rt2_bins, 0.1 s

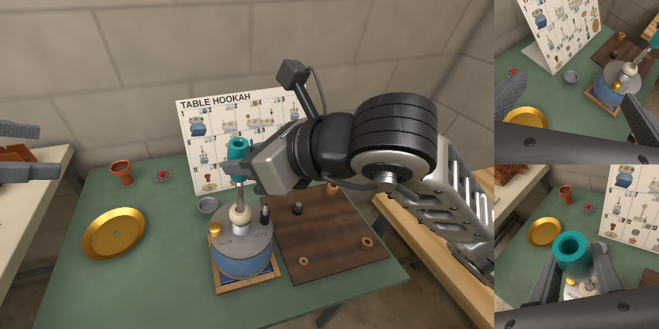R 381 13 327, 51 65 -57, 78 -62 0, 34. L 361 290 366, 58 -58 -57, -71 -71 0, 110. Base. Head 0 43. Camera 123 0 559, 73 0 -68, 0 -100 0

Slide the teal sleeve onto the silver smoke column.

0 129 128 126 128 128 128 255 128 128 128 128 128 128 0 128 128 128 128 128
